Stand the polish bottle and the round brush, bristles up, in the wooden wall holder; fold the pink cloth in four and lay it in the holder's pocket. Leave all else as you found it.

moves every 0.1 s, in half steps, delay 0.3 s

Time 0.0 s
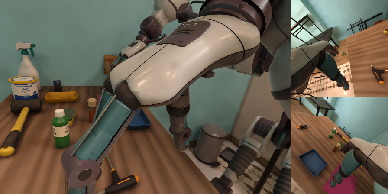C521 R487541425500600500421500439119t521486652i530630654m506630655e570401478 L504533287500600500579500561119t521514652i530370654m506370654e600545247

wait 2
R500502500 L500502500
Re492500510 Le506496500
Re488500517 Le510492501
Re486498521 Le512488502
Re484500522 Le512490502
R500502500e483500526 L500502500e515486501
Re479500529 L500504500e518484502
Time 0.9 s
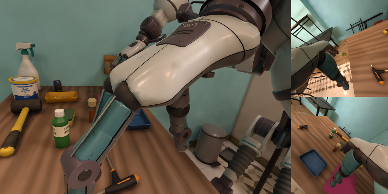C521 R487541425500600500421500439119t521486652i530630654m506630655e568401481 L504533287500600500579500561119t521514652i530370654m506370654e602544247

R500502500e476500532 Le520482503
Re476500534 Le522478503
Re475502536 Le524476504
R500502500e474504538 L500502500e524474504
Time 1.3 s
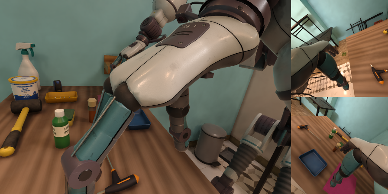C521 R487541425500600500421500439119t521486652i530630654m506630655e564401486 L504534287500600500579500561119t521514652i530370654m506370654e605540248

Re474506538 Le526474505
Re475506536 L500504500e526472505
Re476506534 Le526470505
Re476506532 Le527468507
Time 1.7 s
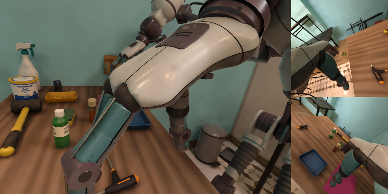C521 R487542425500600500421500439119t521486652i530630654m506630655e559401494 L504534287500600500579500561119t521514652i530370654m506370654e609535248

Re476506532 Le527466507
Re479508531 Le528464510
Re479508531 Le528462510
Re481510529 L500500500e528460512
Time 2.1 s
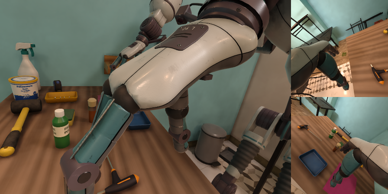C521 R487542425500600500421500439119t521486652i530630654m506630655e554402500 L504534287501600500579500561119t521514652i530370654m506370654e615528250

Re482510528 Le528458512
Re484510526 L500500500e528456512
Re488510523 Le526458511
R499498502e493508519 Le521464512
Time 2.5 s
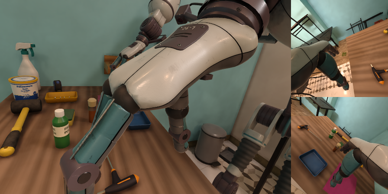C521 R487542425500600500421500439119t521486652i530630654m506630655e550404506 L504534287501600500579500561119t521514652i530370654m506370654e620520252

Re497508516 L502500501e518474510
Re498506512 L501496498e514478509
R501496498 Le511482506
L500494500
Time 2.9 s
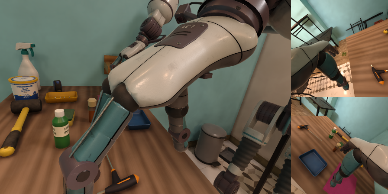C521 R487542425500600500421500439119t521486652i530630654m506630655e548406511 L504534287501600500579499561119t521514652i530370654m506370654e624513254

hold
L500498500
hold
hold
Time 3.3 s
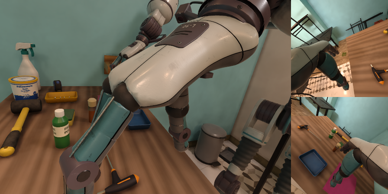C521 R487542425500600501421501439119t521486652i530630654m506630655e548407511 L504534287501600500579499561119t521514652i530370654m506370654e626510255

hold
hold
hold
Re511516518
hold
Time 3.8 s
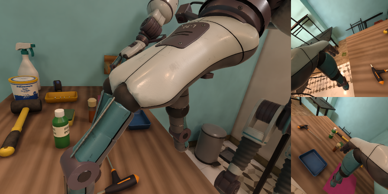C521 R487541425500600500421500439119t521486652i530630654m506630655e548407511 L504534287500600500579500561119t521514652i530370654m506370654e626510255

R499498502e515526524
R501502503500502500500e514528522
Re517530525
R498498499e511524517
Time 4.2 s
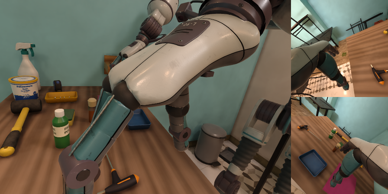C521 R487541425500600501421500439119t521486652i530630654m506630655e550410515 L504534287500600500579500561119t521514652i530370654m506370654e626510255

Re511524517
Re513524517
Re513526517
Re512526515
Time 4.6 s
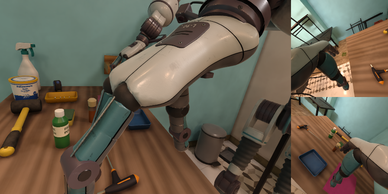C521 R487541425500600500420500440119t521486652i530630654m506630655e552416519 L504533287500600500579500561119t521514652i530370654m506370654e626510255

Re512524515
Re512526515
Re514524515
Re511524512
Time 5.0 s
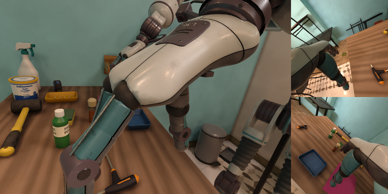C521 R487541425500600500420500439119t521486652i530630654m506630655e555421522 L504534287500600500579500561119t521514652i530370654m506370654e626510255

Re511524512
Re511522512
Re511524512
Re509520510
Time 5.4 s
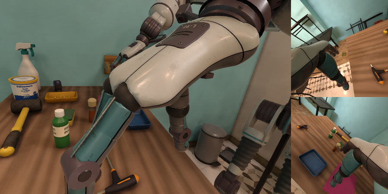C521 R487541425500600500420500440119t521486652i530630654m506630655e557426525 L504533287500600500579500561119t521514652i530370654m506370654e626510255

Re509516510
hold
hold
hold
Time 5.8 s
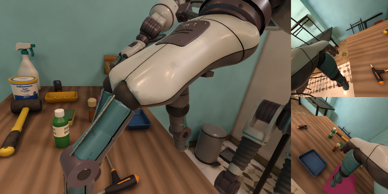C521 R487541425500600500420500439119t521486652i530630654m506630655e559430526 L504534287500600500579500561119t521514652i530370654m506370654e626510255

hold
R495500496t500502501i500498501m500498500 L493500508500502500500t500498501i500502501m500502500
R488500492t500505501i500495501m500494500 L483500519500506500500t500495501i500505501m500506500
R477500481500504500500t500508501i500492501m500491500 L463502538500512500500t500492501i500508501m500509500
R467502472t500510501i500490500m500490500 L447504554500516500500t500490501i500510500m500510500
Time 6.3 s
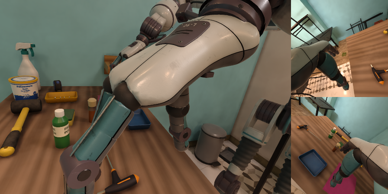C521 R487541424500600500420500439119t521487652i530629654m506630654e559431526 L504533287500600500580500560119t521513652i530371654m506370654e626510256

R457502464500506500500t500511500i500490500m500489500 L433504570500520500500t500490500i500510500m500511500
R452502460500506500500t500511500i500490500m500489500 L426504578500522500500t500489500i500510500m500511500e436486543
R451502458499508502500t500511500i500490500m500489500 L422504583499524502500t500489500i500510500m500511500e435482547
R451500458499508502500t500511500i500489500m500489500 L422504583499524502500t500489500i500511500m500511500e436482550
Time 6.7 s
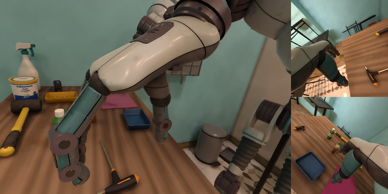C521 R481541419500600500419500442099t522498653i530617655m506618654e553436524 L494534297501600500586499552099t522502653i530383655m506382654e617509262

R453502458499506502500t500511500i500489500m500489500 L424504584501526503500t500489500i500511500m500511500e439484555
R451500458499506502500t500510500i500489500m500489500 L423502581501526503500i500504500m500502500e439482559
R452500456499506502500t500499500i500500499m500499500 L422502583501524503500t500502500m500501500e440480562
R452502456500508500500t500507500i500495500m500497500 L422506583501524503500t500501500i500501500m500502500e440472564
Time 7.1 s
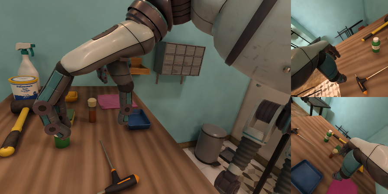C521 R471542411500600500416500446072t522512653i530604655m506604654e545445519 L478535314501600500593499536072t522489653i530396655m506396654e603505272

R453504458500508500500t500499500i500498500 L422506583501524503500t500499500m500501500e438448550
R451500458499506502500t500503500i500495500m500495500 L422502583501526503500t500484499i500510499m500504499e434418543
R456504461501506503500t500501500i500499500m500499500 L422502583501524503500t500499500i500501500m500501500e434404545
R459510465501506503500t501515498i500491499m500496499 L426506580501524503500t500498500i500502500m500502500e435408558
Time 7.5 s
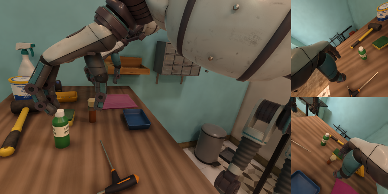C521 R461542402501600500413501450060t522518653i530597655m506599655e537453511 L462536331501600500598499519069t522487653i530398655m506398655e590498285

R469520472t500501500i500499500m500499500 L431512571501522503500t500506500i500496500e445424568
R479526482499502502500t499500500 L440518562501518503500i500498500e457454574
R491532490 L457530544501512503500e473488565
R497532497t500499500 L476538527501508503500e487512549
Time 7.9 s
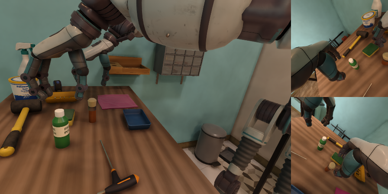C521 R453544394500600500412500453048t522525653i530591654m506595654e531460504 L447538347502600500600498502061t522482653i530402655m506400654e576479297

R501524498m500499500 L488534509e498516525
R500514500 L496522501
R502508501 L501514498
L500506500
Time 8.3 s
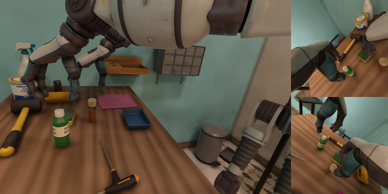C521 R451550393500600500412500453054t521521653i530595654m506596654e529463502 L441544354501600500600499496064t522484653i530400655m506400654e572479308

hold
hold
R500506500t500502500i500499500m500498500 L500506500t500498500i500502500m500501500
R502514501t500501500i500500501m500499500 L500512500i500501500m500500501
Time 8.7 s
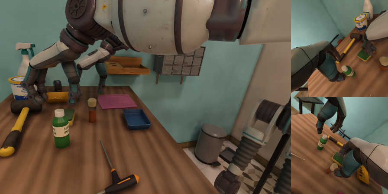C521 R452551393499600500411500453054t521521653i530595654m506595654e529464502 L441546354500600500600500496064t522484653i530400655m506400654e572480309

R504528501t500509499i500495499m500497499 L500524500t500490500i500506500m500503500
R503538503t500501500i500499500m500499500 L499532502t500499500i500501500m500501500
R503548503t500502500i500497500m500499500 L499544502t500496500i500503500m500502500
R506554502t501511498i500491499m500495499 L499550502499500502500t500502500i501500500m500502500
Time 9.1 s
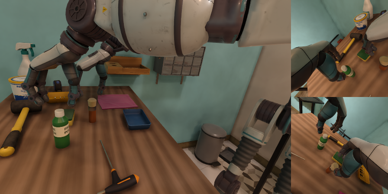C521 R452555393499600500411500453047t521525653i530592654m506593654e529464502 L441549354500600500600500496057t522479653i530403655m506402655e573481310

R506552502t500500501i500499500m500499500 L499552502i500501500
R506544502501500498500t500498500i500501500 L501550503m500501500
R501530503 L501546503
R502520501t500497500 L500540500
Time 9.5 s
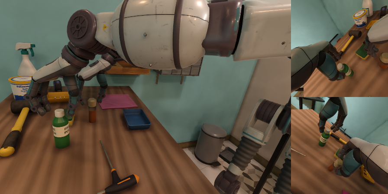C521 R453564394500600500412500453037t522531652i530587654m506590654e529468500 L440558354500600500600500496056t522480653i530404655m506403655e573486313

L500530500
L500518500
hold
hold
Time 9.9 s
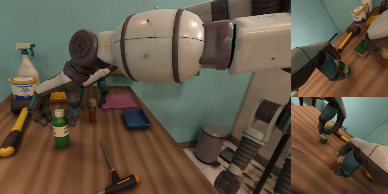C521 R453569394501600500411501454046t521525653i530591654m506592654e529470499 L441566354500600500600500496056t521480653i530404655m506404655e574489317

R500502500
hold
hold
hold
Rt500504500i500497500m500497500 Lt500497500i500504500m500504500
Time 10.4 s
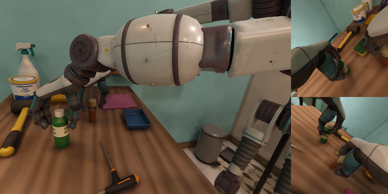C521 R453569394500600500411501454046t521525653i530591654m506592654e529470499 L441567354500600500600500496056t521480653i530404655m506404655e574490317

Rt500505500i500495500m500496500 Lt500495500i500505500m500505500
Rt500505500m500496500 Li500505500m500505500
Rt500504500i500495500m500496500 Lt500496500i500505500m500505500
Rt500503500i500495500m500496500 Lt500496500i500505500m500505500
Rt500503500m500496500 Lt500501500i500505500m500505500
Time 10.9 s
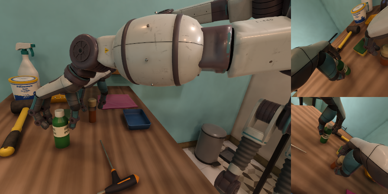C521 R453569394500600500411501454039t522528653i530587654m506589654e529470499 L441567354500600500600500496049t522477653i530408655m506408655e574490317

Rt500503500i500495500m500496500 Li500505500m500505500
Rt500504500i500495500m500496500 Li500502500m500505500
Rt500504500i500498500m500496500 Li500499500m500505500
Rt500499500i500501500m500496500 Lm500505500
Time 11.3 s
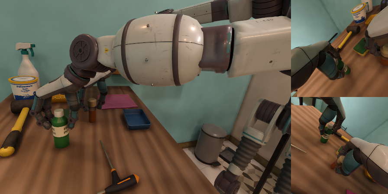C521 R453569394500600500411501454031t522532653i530582654m506584654e529470499 L441567354500600500600500496042t522475653i530413655m506413655e574490317

Rm500496501 Li500499500m500505500
Rm500496501 Lt500489499i500507499m500503499
Rm500495500 Lt501482497i500512498m500503498
Rm500494500 Lt501482497m500503498
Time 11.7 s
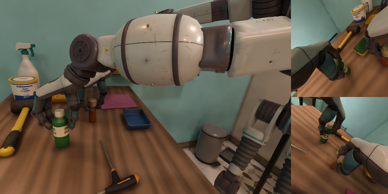C521 R453569394500600500411501454027t522533653i530582655m506579654e529470499 L441567354500600500600500496041t522477653i530413655m506419655e574490317

Rt500506499i500496499m500498499 Lt501481496i500511497m500507497
Rt501515497i500491498m500497498 Lt501479496i500514496m500509497
Rt501518496i500490497m500496497 Lt501476494i499516495m500510496
Rt501519495i500489497m500494497
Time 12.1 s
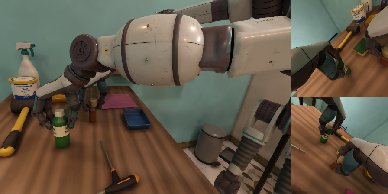C521 R453569394500600500411501454026t522531653i530582655m506574655e529470499 L441567354500600500600500496036t522474653i530417655m506418655e574490317

R500496500t501521494i499486496m500493497 L500496500i499515496m501509497
R500488500t502522493i499485495m501492496 L499488502e498488493
R500474500t502523493i499484495m501491497 L500472500
R503458499 L501452498t502474494i500517495
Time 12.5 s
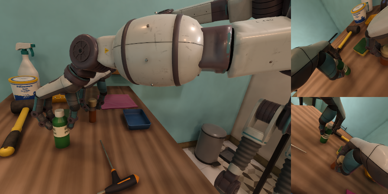C521 R453569394500600500411501454022t522535653i530580654m506575654e529470499 L441567354500600500600500496035t522474653i530417654m505420654e574490317

R507444492 L508440490t502471493i500519494m501511496
R510438482 L516436474500498500500t502468491i499521493m501512495
R521438465500496500500e494480498 L527438452500496500500t502466490i499522493
R532446444500494500500e489492490 L537446430501494498500e528482402
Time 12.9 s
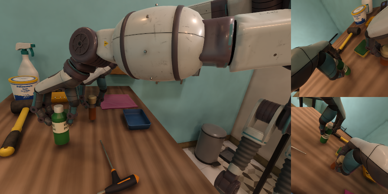C521 R453563394500600500411501453021t521535653i530580654m506574655e529467501 L441561354499600500600501496035t522473653i530417654m506419655e574486312

R542450428500492500500 L547454415503492499500e537484394
R548456417500490500500t503526492i500482494m500491496 L552458406503490499500e543486394
R549454415500490500500t502523493i500484495m500492496 L553458404501490498500e548486398
R551456414501490498500 L554458405501490498500e550486405
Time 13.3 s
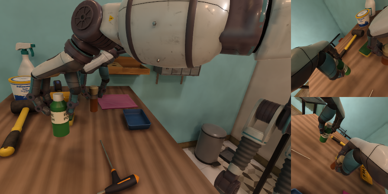C521 R458551386500600500413500451021t521535653i530579654m506574655e527465499 L446549344499600499600501499034t521473653i530418654m506419654e579483293

R550458416501492498500m501493497 L554458405501492498500e552484410
R549454415498492499500t503526492i498482494m501492497 L553454402501492498500e555480415
R550458416500490500500t503522493i498484495m501493497 L553458402501490498500e555480422
R553458415500490500500 L555462403501490498500e557482427
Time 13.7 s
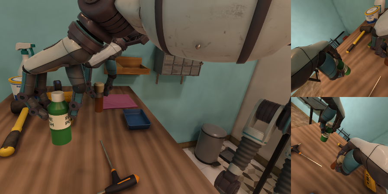C521 R469542369500600500416500445020t521535653i531579654m505573654e523469492 L457541325499600500600501506034t521473653i530418654m506419654e590480273

R551454414500490500500 L553456402501490498500e559478429
R551456414500490500500 L553456402501490498500e559478434
R550458416500490500500 L553460404501490498500e560480438
R549456413500490500500t502522494 L553458404501492498500e561478441
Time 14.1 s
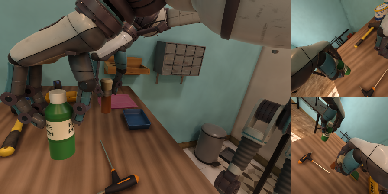C521 R479533352500600500420500440021t522536653i530580655m505573654e517472481 L468532305499600500599501513034t521473653i530418654m506419654e602476258

R551454414500490500500 L553456404501492498500e561476445
R553458415500490500500 L554458405501490498500e562478450
R549458420500492500500 L551460410501490498500e558478455
R544462428500492500500 L545464418501492498500e554480462
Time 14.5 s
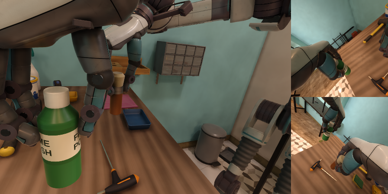C521 R489524334500600500424500434021t522535653i530580655m505573654e510476466 L479523286499600500598501519034t521473653i530418654m506419654e614472245

R534470444500494500500 L535474436501494498500e541486472
R521480463498496499500 L523478457500496500500t504466490e527488482
R511490481 L512486479
hold
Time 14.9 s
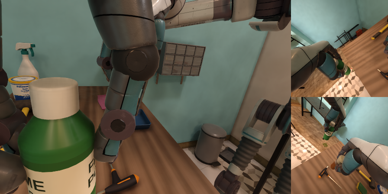C521 R499516319499600500429500430021t522535653i530580655m505573654e506477451 L489516268500600500597500525034t521473653i530418654m506419654e625468237

R500498500 L500498500
hold
hold
R500500500
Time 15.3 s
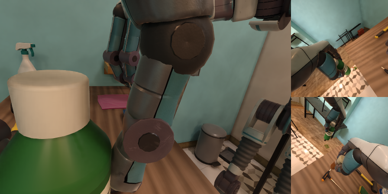C521 R501514315500600499429499429021t522535653i530580655m505573654e506477448 L492514264499600500597500526034t522473653i530418654m506419654e627468236

hold
L500498500 B501500496
B502501488
B504502479
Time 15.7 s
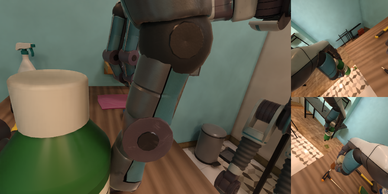C521 R501514315500600499429499429021t522535653i530580655m505573654e506477448 L492514264500600500596500526034t522473653i530418654m506419654e627468236

B507502470
Rt501522493m501494498 B509503462
B510503454
B511504446
